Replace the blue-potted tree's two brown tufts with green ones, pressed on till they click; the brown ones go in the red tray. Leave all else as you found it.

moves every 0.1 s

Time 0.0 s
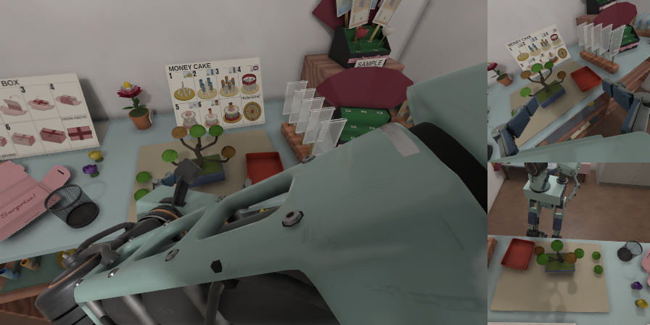C545 R479584324520548585597499477138e536500258

hold
R501500505498503503500
R501500514496509507500
R502499521494515510500
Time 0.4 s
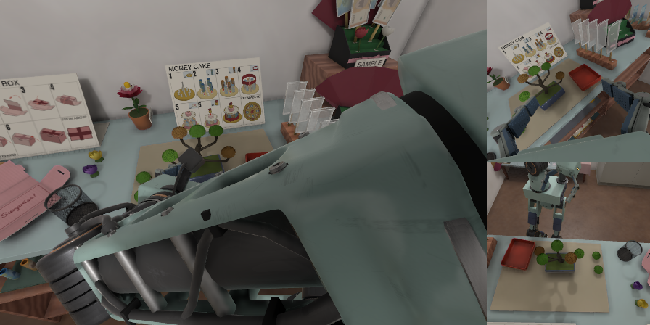C545 R479584328524553581595504468138e535500258

R502500525492519514500
R502500519493515512500
R501500508497507506500
R501499501e502500505
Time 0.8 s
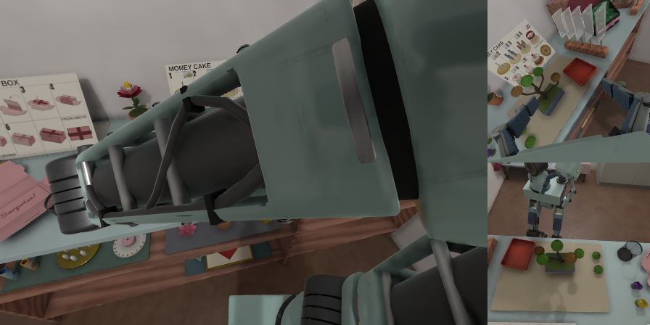C545 R480584334531563571586514451138e532499260

R501500500500500500494e503500506
R501500508498507505500e498500505
R501499517495516513486e493500507
R501499521493521517500e492500509
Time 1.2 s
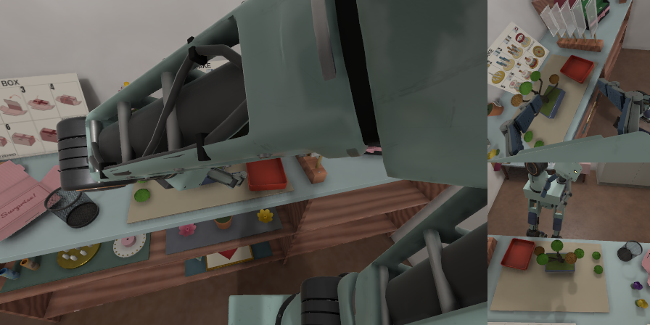C545 R480584339533571562575521437124e531499262

R502499521494522517489e491500509
R502499520495522517500
R502500519496522517500
R502499513498515512500
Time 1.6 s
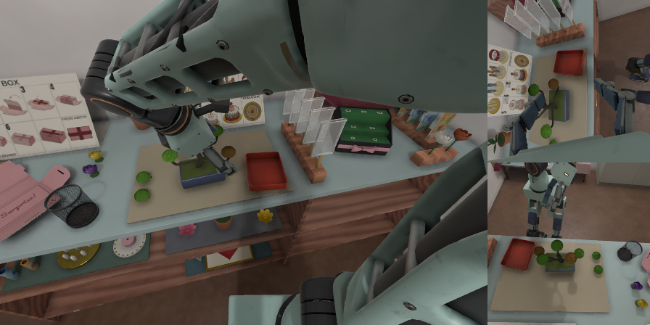C545 R481584347532583546543530415115e527499265

hold
hold
R500500501500501501493e502500504
R501500508498510507500
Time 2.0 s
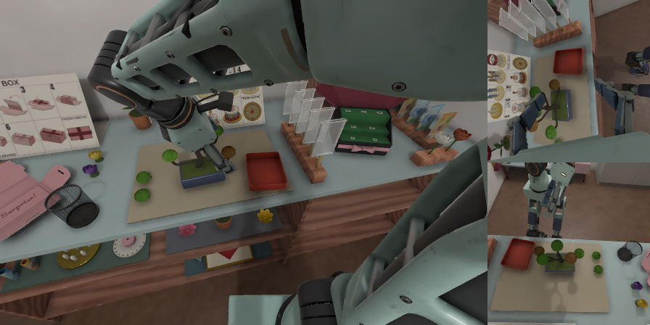C545 R481584348530585544538531413111e527499266

R500500513498517513500
R501499511499513510500
hold
Re504500504
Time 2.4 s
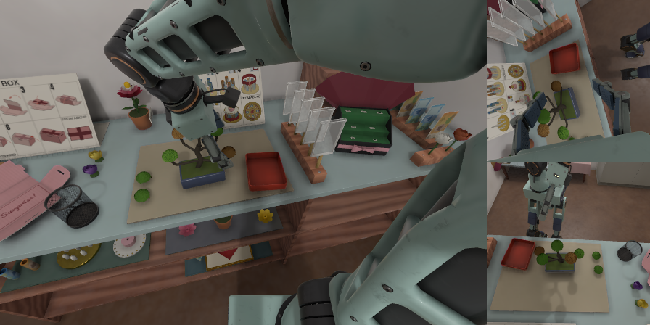C545 R481583352526589538521533408108e524499267

hold
hold
Re504501504
hold
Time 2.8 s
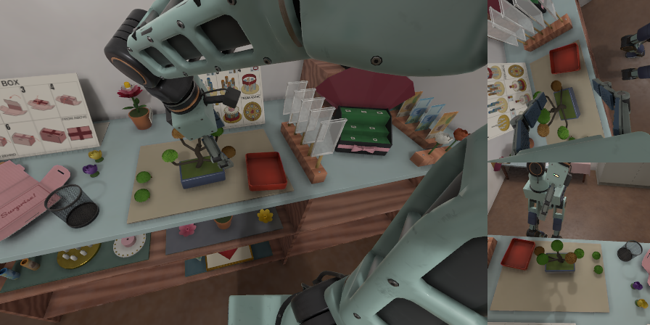C545 R481583351526589538521533408108e526499269

R500499500e506500507
R501499501500501500492e507500509
R500500506499507505500e500500504
R500499513499516512500e487500494
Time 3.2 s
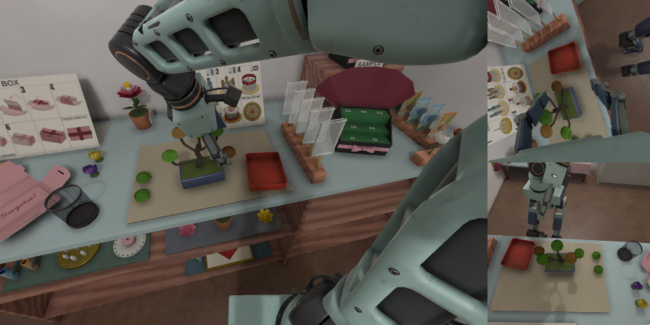C545 R481583353524591535512533406100e527500271

R500499512499515511500e487500493
R501499505500507505500e498500500
R499500501e508500506
Re512501510
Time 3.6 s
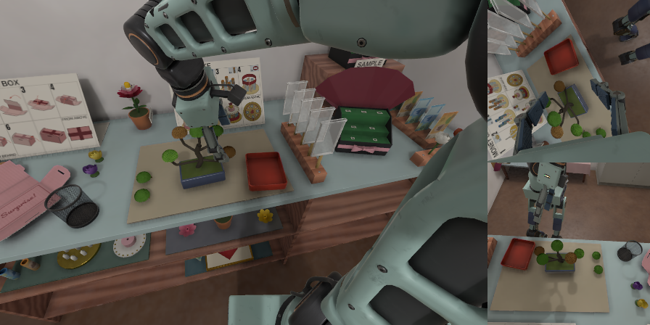C545 R481583356521592532500533406100e525500271

Re515502514
R501500502500502502492e518503518
R501499509500511508500e517503518
R501499516500519514484
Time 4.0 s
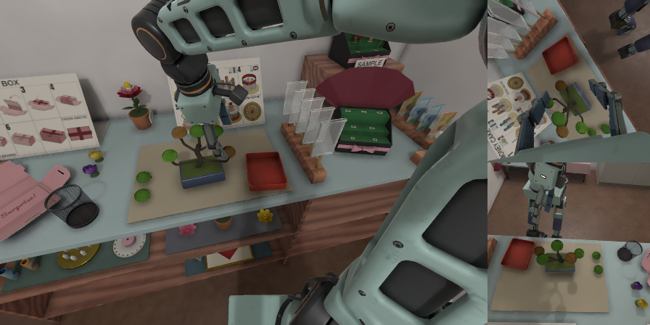C545 R481583358517594530487532406089e532501278

R501499519500523517500
R501498520500524518490
R501498521501524518500
R501499522502523517491
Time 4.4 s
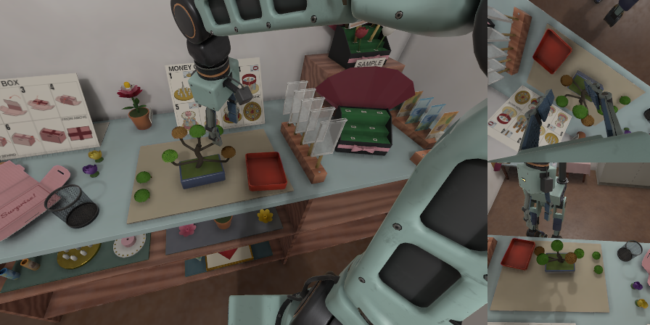C545 R482582367502596527447524419073e536502281

R501500522502523517500
R500500523503523517500
R501500525503523517500
R501500525503522516500
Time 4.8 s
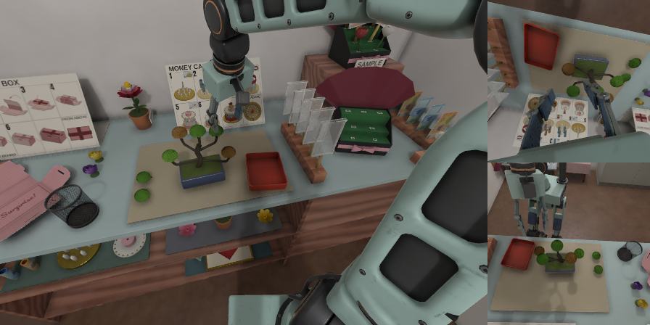C545 R482582378488594532417509444069e539502283

R501501523503518513500
R501502518503514510500
R500501510502507505500
R500500504
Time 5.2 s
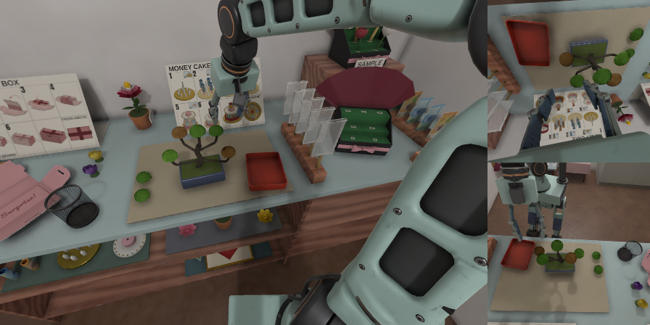C545 R483583384483591537409500459069e540503284

R500500501
hold
R500500500
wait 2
R500501500
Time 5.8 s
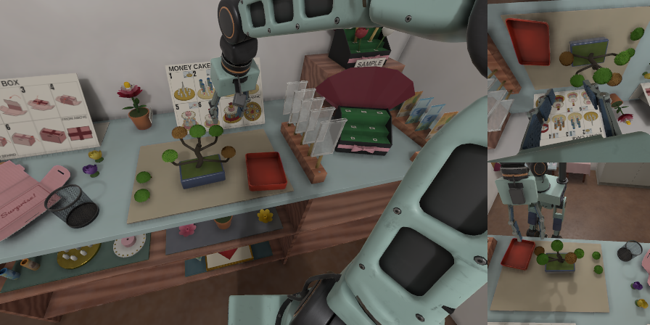C545 R483583384483591537409500459069e540503285

R499508499
R498517498
R497529497e498501505
R496539497500500500494
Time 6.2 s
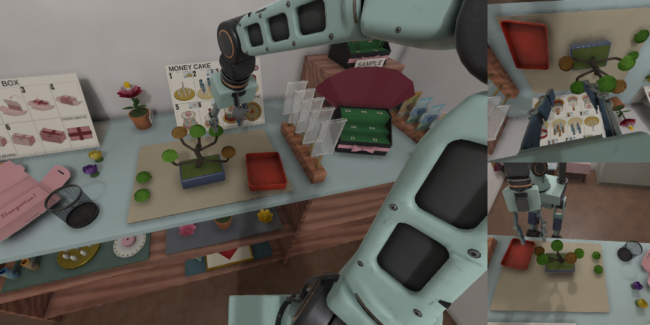C545 R482593383483591537409500459069e540503286

R496546498
R498548499500500500492
R500545499
R500537500e503508519
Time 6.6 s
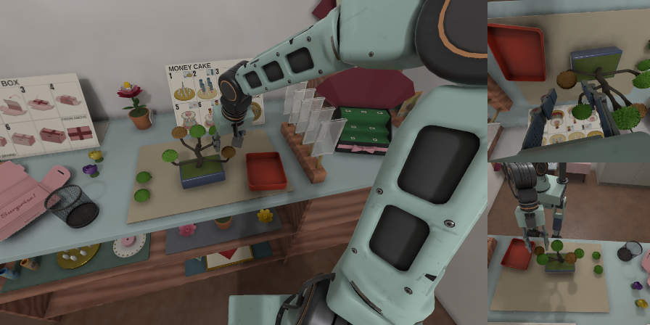C545 R481613383484591537409500459061e540507295

R500526500e505508516
R500516500e505506510
R500508499e502503504
Re501500501
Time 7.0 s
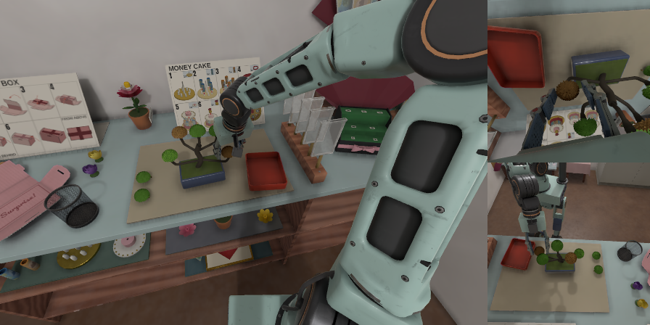C545 R481619382483591537409500459061e542509300

hold
R500499500500500500477
R500500500
hold
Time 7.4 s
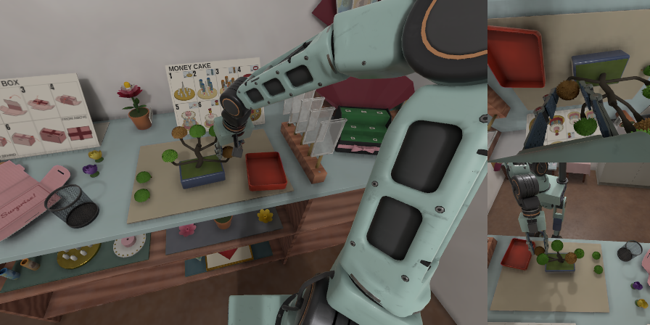C545 R481619382483591537409500459048e542509300

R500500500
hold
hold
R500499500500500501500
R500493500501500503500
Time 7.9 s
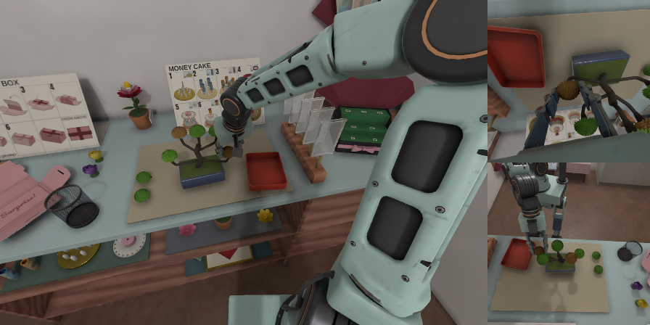C545 R481619382483591537409500459047e542509300

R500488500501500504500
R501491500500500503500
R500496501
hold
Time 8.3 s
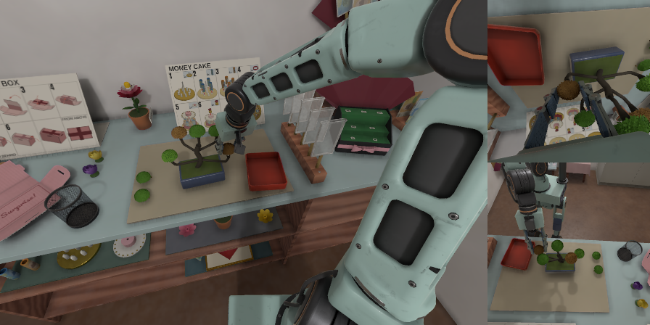C545 R481615383479590538409496459048e544508297

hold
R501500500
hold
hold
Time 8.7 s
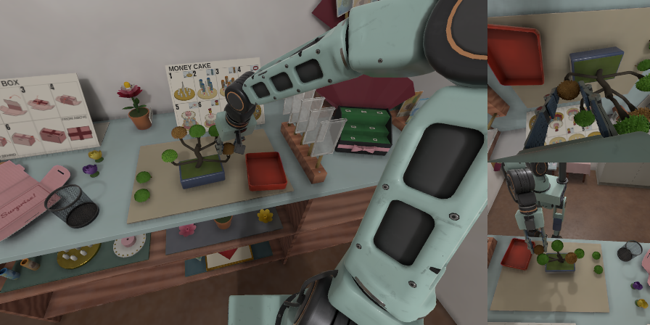C545 R481615383479590538409496459047e544508297

hold
R504497501
R509495502
R520499505500501500500
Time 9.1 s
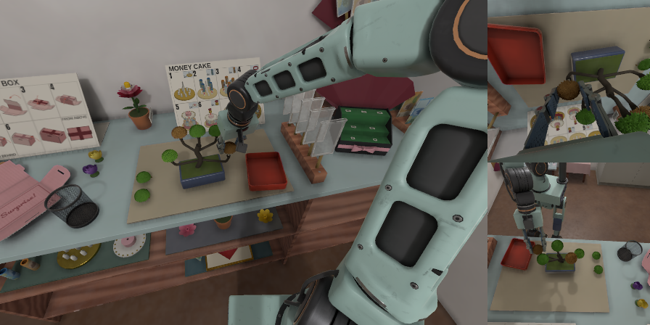C545 R483614383479590538409496459047e546508296

R531505508499503500500
R540511509499507500500
R544516510500511499500
R542523510500512498500
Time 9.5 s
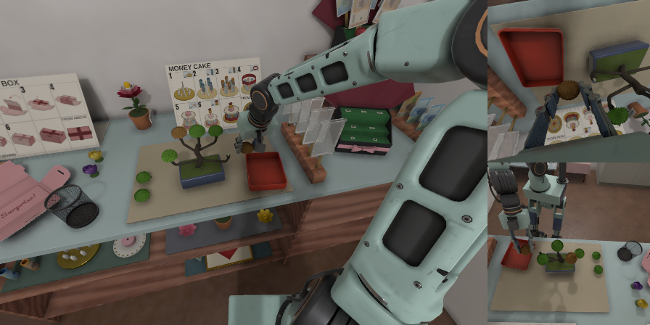C545 R499618387483591539405496469047e551509296

R537529509500513497500
R531537508500513497500e498508518
R522540505500511498500e504514524
R514538503500507499500e506515524
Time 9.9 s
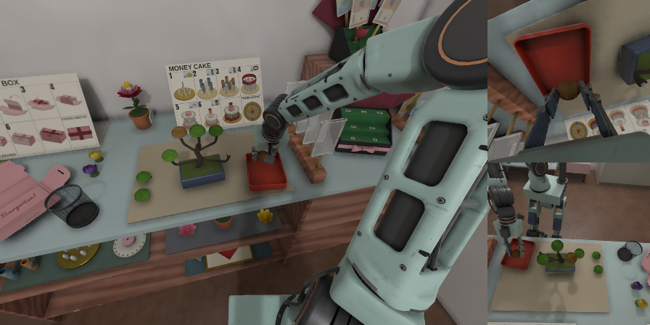C545 R513634390494591540401499486047e551513303

R505530502501504499500e507515521
R501521500e507512516
R500513500e505508509
R500506500e502504504
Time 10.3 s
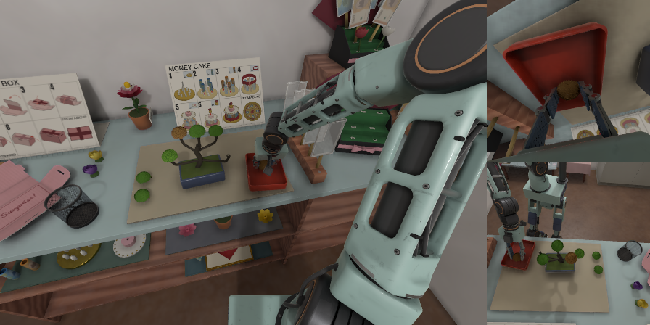C545 R514644390496591541401500490047e554518311

Re501501501
hold
hold
R500501500
R500502500500500500510e505503502
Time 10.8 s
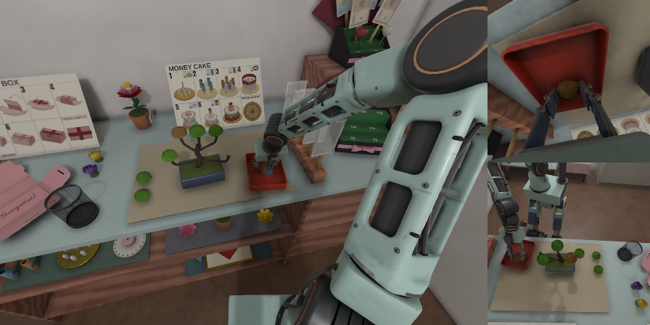C545 R514644390496591541401500490047e554519311

R500502500500500500509
hold
hold
R500499500
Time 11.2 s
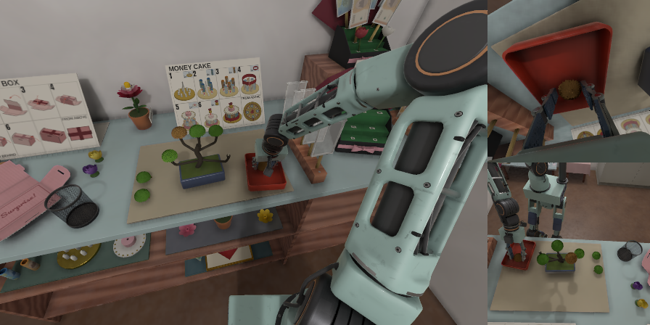C545 R514645390496591541401500490057e555520312

R500492500e507500496
R500482500e513499491
R500468499500499500500e512494483
R497457499500498500500
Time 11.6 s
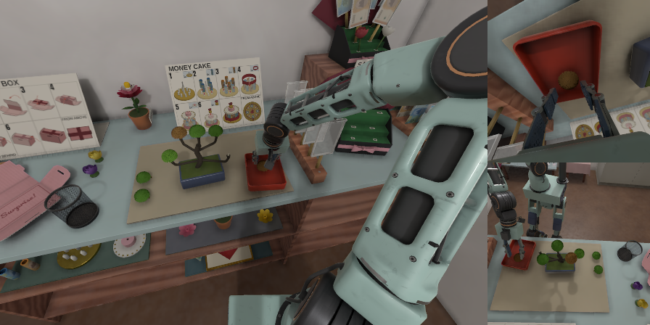C545 R514634390495591541401500489057e559518307

R492451498500494500500
R487450498499491500503
R481451497499488500500
R475454495500486500504
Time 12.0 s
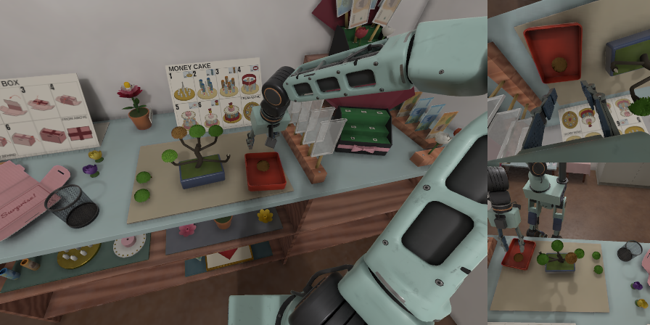C545 R507612389489591540403500474061e563515297

R469457494500485500500
R465460494500485500500
R461463494500484501500
R458466493500483501505e501507513
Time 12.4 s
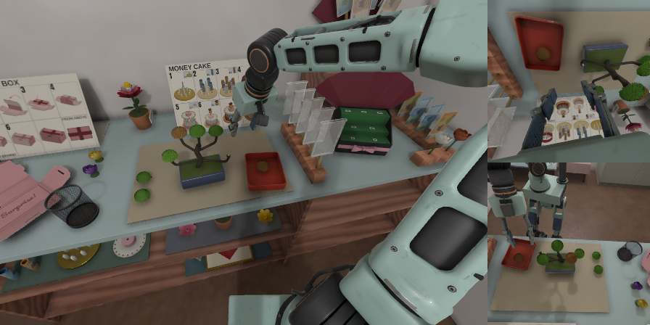C545 R492595386480591537412500452062e565515297

R455469494500483501500e496508518
R453471494500484500500e490506520
R453476496500485500500
R450480498501485501500
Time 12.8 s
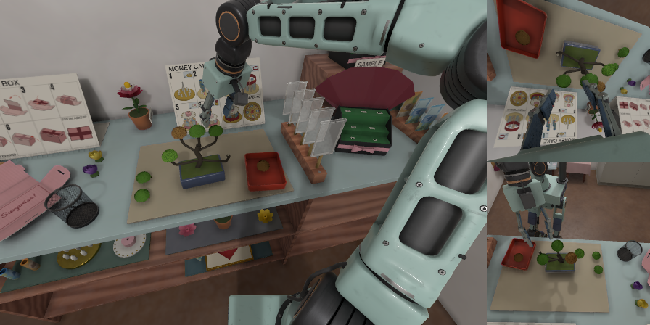C545 R471583384471591531426500432066e560518306

R448489501501486501500
R448497504500487500500
R451506507500490500500
R456512509501493501500
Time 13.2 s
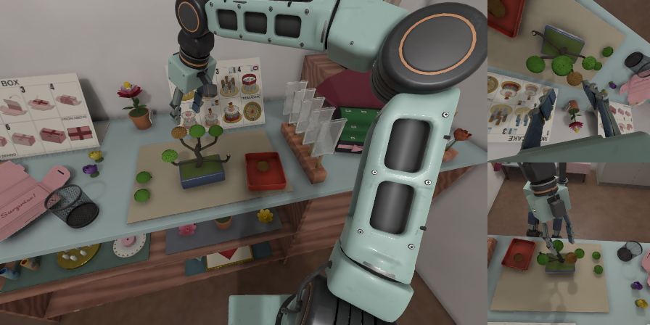C545 R449583386467591525440500420066e547522318

R470513507501496501500
R484511504
R494506502
R498502501
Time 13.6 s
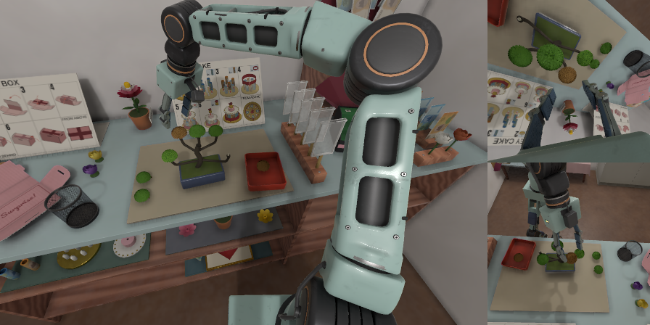C545 R442587388466591525441500419066e541526324

hold
R500501500
hold
R500500500
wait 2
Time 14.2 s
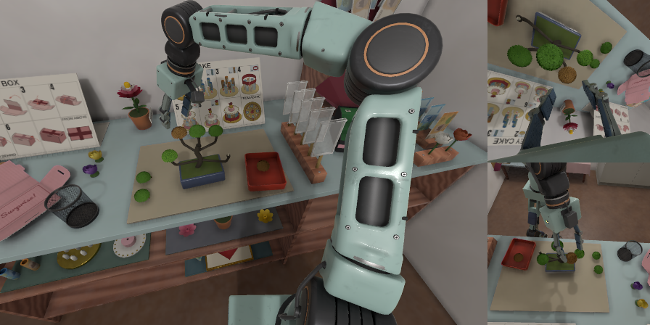C545 R442587388465590525441500419066e541526324

R499508500
R498516500500500500496
R498524500
R498528500500500500496
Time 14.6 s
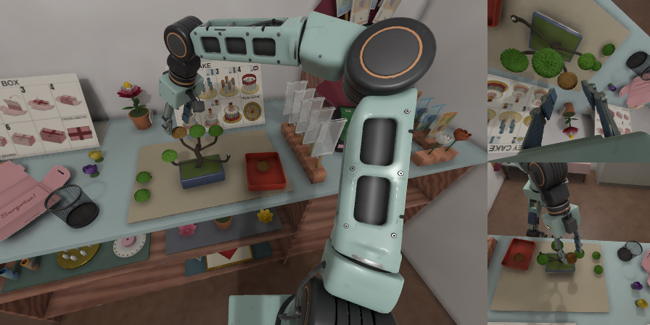C545 R442595388465590525441500419060e541527325

R499525500
R500516500
R501507500
hold
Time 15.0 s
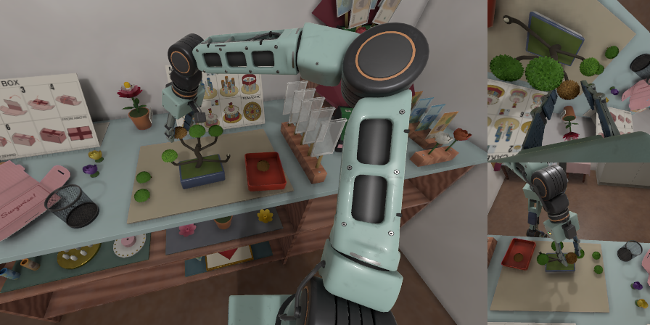C545 R441601388465590525441500419060e541528327

hold
R500500500500500500479
hold
hold
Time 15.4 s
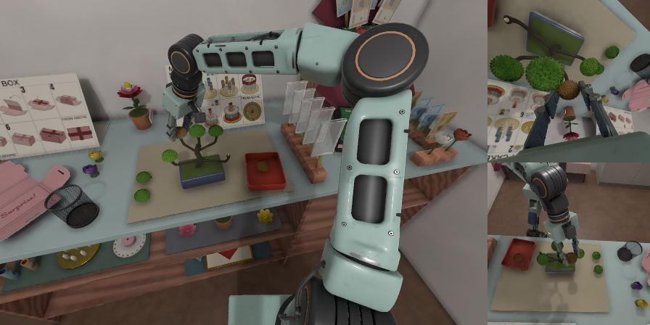C545 R441601388465590525441500419048e541528327

hold
R500499500
R500493500500500498500
R499487500499500496500
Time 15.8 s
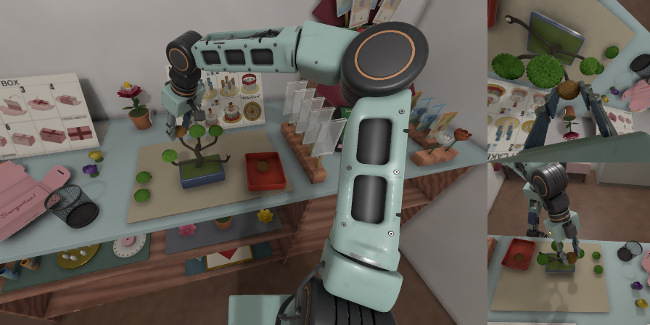C545 R441599388467591525441501419048e541528326

R499489500
R499496500
R501499500
hold
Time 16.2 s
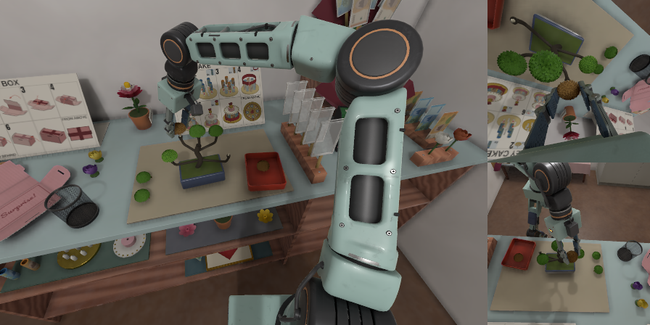C545 R441597388469592524441501419048e539528326

hold
hold
R500492500
R502482500
R507471499500501499500
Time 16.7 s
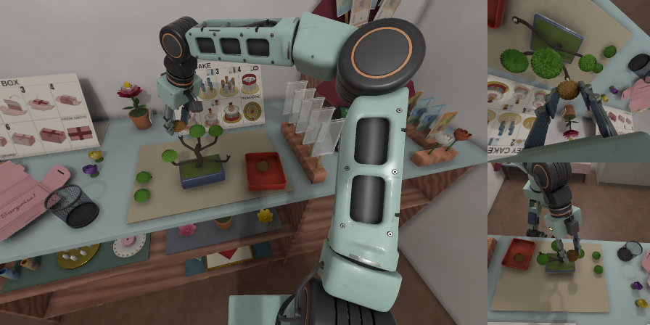C545 R442593388469592524441501419048e539527325

R513465498500503500500
R524469496500506500500
R536476494500508500500e523486478
R544488493500511500500
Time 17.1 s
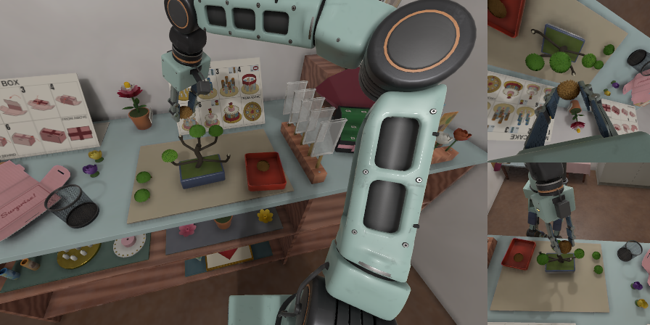C545 R452580386471592527435502424048e545521318

R549499492500513500500
R550509491500514501500
R548516491500515501500
R545522491500516500500e519490468
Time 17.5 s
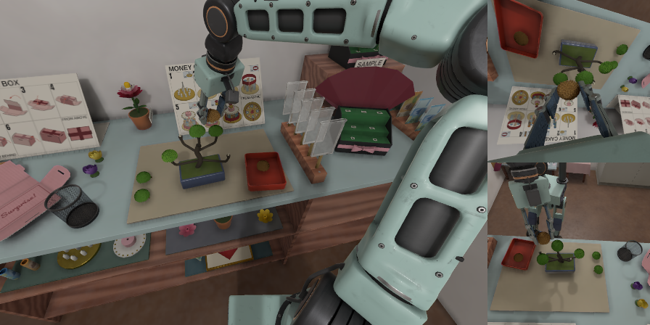C545 R473583382476591534420501440048e557514302

R544526490500516500500
R542529490500516500500
R540531490500516500500
R538534490500515500500
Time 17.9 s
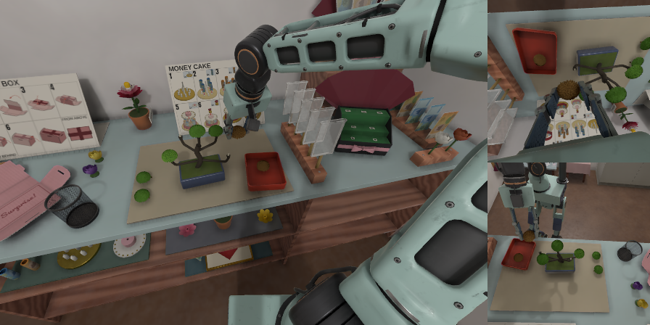C545 R492595378484591539408501461048e561510289

R537536491500515501500e498493481
R534538492500514501500e493493486
R530540492500512500500e486493492
R526543493500510499500e481493500
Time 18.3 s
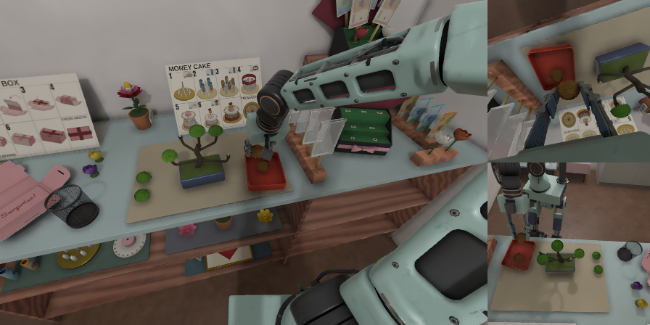C545 R507612374492590542402500481048e558507282

R522545494501508500500e479495509
R516547497501505500500e482499518
R510547498e486505527
R505541499e493509530
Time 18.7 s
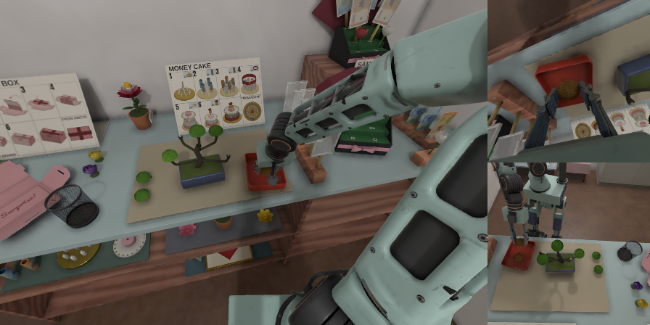C545 R514633372495590543401500490048e551507290

R502533499e506513529
R500524499e512514523
R500515501e511511515
R499506501e507506507
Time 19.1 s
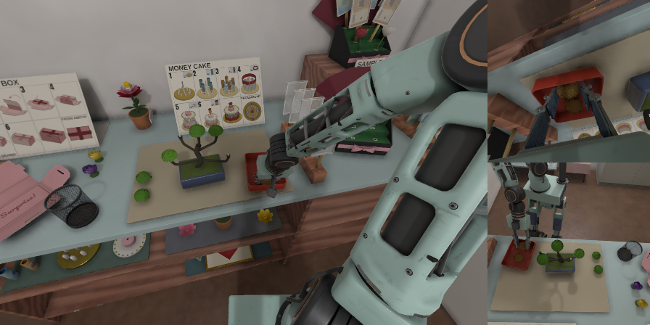C545 R515644371496590543401500489048e554512300

Re503501502
R500501500
R500501500
R500501500500500500510
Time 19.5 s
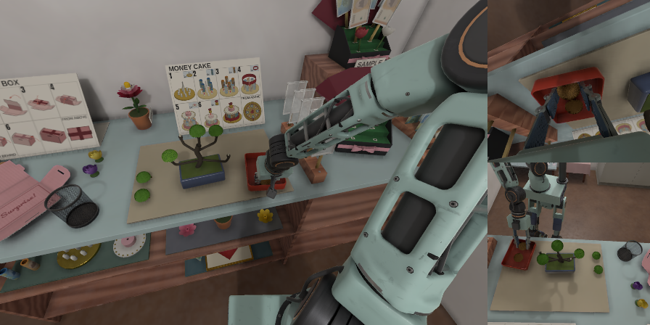C545 R515644372496590543401500489048e555513301

R500501500500500500509
hold
hold
R500498500
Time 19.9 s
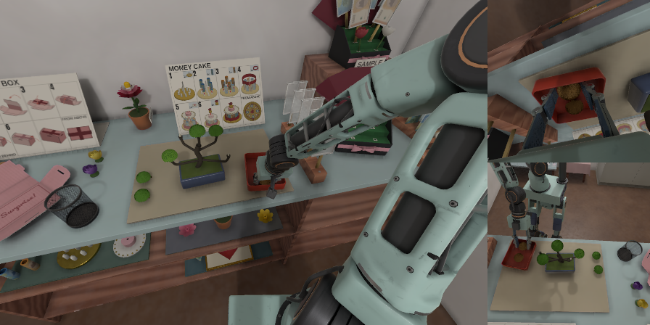C545 R515645371496590543401500489057e555513301

R500491500e502496492
R500482500e505494485
R497472497e500489476
R493468494500500500510e495486471
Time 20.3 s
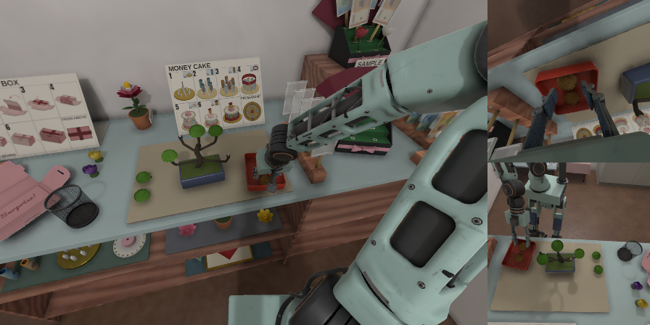C545 R514635371496590543401500489057e555510294

R491474492e494489476
R493483493e496493483
R495491496e498497491
R498496499e500499497
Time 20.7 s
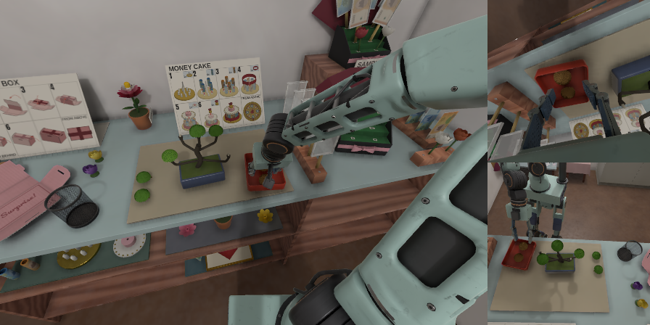C545 R511628368496590543401500489067e553506286

Re501500499
R500500500
hold
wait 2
B500500503
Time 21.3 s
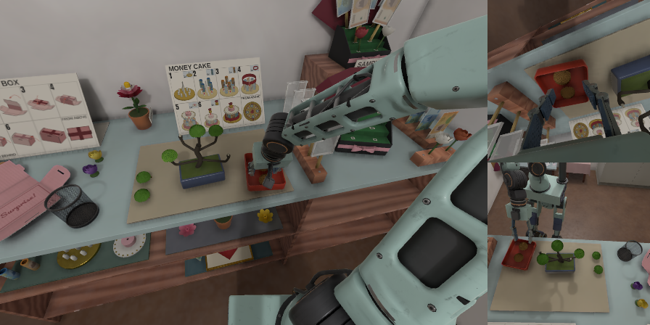C545 R511628368496590543401500489067e553506286

B500500513
B500500528
B500500542
B500500554
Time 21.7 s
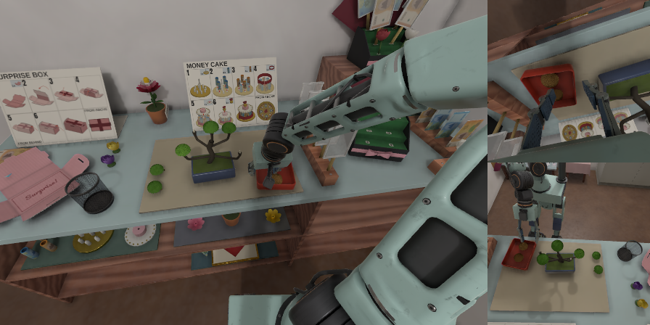C545 R511628368496590543401500489067e554506285

B500500563
B500500569
B500500571
B500500571
